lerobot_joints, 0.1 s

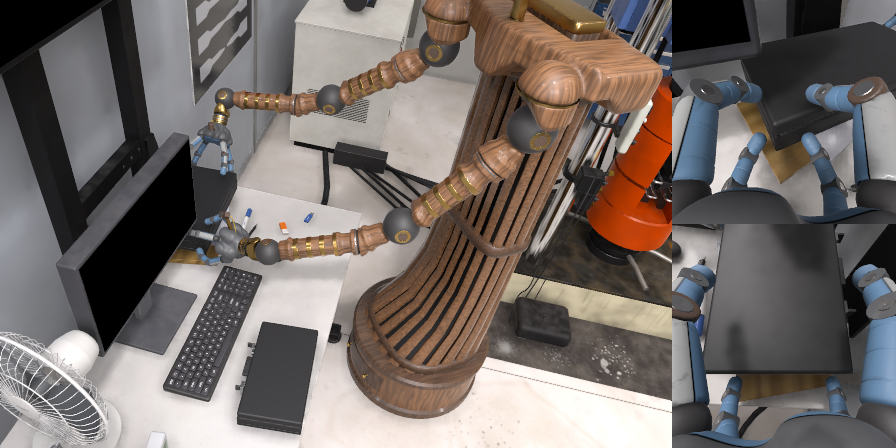R joints 47 44 -22 42 63 -84 36, 787 -533 134, 42 60 -68, 40 -79 -46, 195, tips 0 -110 179, 110 0 179, 0 110 179, -110 0 179. L joints -17 33 -7 42 81 -31 48, 863 -207 107, 55 -77 -34, -44 -61 66, 79, tips 0 49 179, 49 0 179, 0 -49 179, -50 0 179. Torso joints 468. Camera 1068 1127 1407, -34 -66 -67, -92 37 10
{"right_j1.pos": 46.6, "right_j2.pos": 44.2, "right_j3.pos": -22.2, "right_j4.pos": 42.0, "right_j5.pos": 62.8, "right_j6.pos": -83.9, "right_j7.pos": 36.4, "right_grip.pos": 100, "right_thumb_x.pos": 0.0, "right_thumb_y.pos": -109.6, "right_thumb_z.pos": 178.7, "right_index_x.pos": 109.9, "right_index_y.pos": 0.0, "right_index_z.pos": 178.9, "right_middle_x.pos": 0.1, "right_middle_y.pos": 109.8, "right_middle_z.pos": 179.4, "right_ring_x.pos": -109.7, "right_ring_y.pos": -0.3, "right_ring_z.pos": 179.0, "left_j1.pos": -17.0, "left_j2.pos": 33.0, "left_j3.pos": -7.3, "left_j4.pos": 42.1, "left_j5.pos": 81.1, "left_j6.pos": -31.3, "left_j7.pos": 47.8, "left_grip.pos": 40, "left_thumb_x.pos": 0.0, "left_thumb_y.pos": 49.4, "left_thumb_z.pos": 178.8, "left_index_x.pos": 49.3, "left_index_y.pos": 0.2, "left_index_z.pos": 178.6, "left_middle_x.pos": -0.2, "left_middle_y.pos": -49.3, "left_middle_z.pos": 178.7, "left_ring_x.pos": -49.8, "left_ring_y.pos": -0.2, "left_ring_z.pos": 178.8, "t1.pos": 468.3}

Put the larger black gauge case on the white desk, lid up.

{"right_j1.pos": 46.3, "right_j2.pos": 43.6, "right_j3.pos": -23.2, "right_j4.pos": 43.4, "right_j5.pos": 63.2, "right_j6.pos": -83.1, "right_j7.pos": 37.6, "right_grip.pos": 100, "right_thumb_x.pos": 0.0, "right_thumb_y.pos": -109.7, "right_thumb_z.pos": 178.6, "right_index_x.pos": 109.8, "right_index_y.pos": 0.0, "right_index_z.pos": 179.0, "right_middle_x.pos": 0.1, "right_middle_y.pos": 109.7, "right_middle_z.pos": 179.5, "right_ring_x.pos": -109.4, "right_ring_y.pos": -0.5, "right_ring_z.pos": 179.2, "left_j1.pos": -18.3, "left_j2.pos": 33.2, "left_j3.pos": -7.4, "left_j4.pos": 41.8, "left_j5.pos": 80.8, "left_j6.pos": -29.8, "left_j7.pos": 48.6, "left_grip.pos": 41, "left_thumb_x.pos": 0.0, "left_thumb_y.pos": 48.8, "left_thumb_z.pos": 178.8, "left_index_x.pos": 49.6, "left_index_y.pos": 0.3, "left_index_z.pos": 178.7, "left_middle_x.pos": -0.2, "left_middle_y.pos": -50.4, "left_middle_z.pos": 178.9, "left_ring_x.pos": -49.8, "left_ring_y.pos": -0.2, "left_ring_z.pos": 178.4, "t1.pos": 468.6}
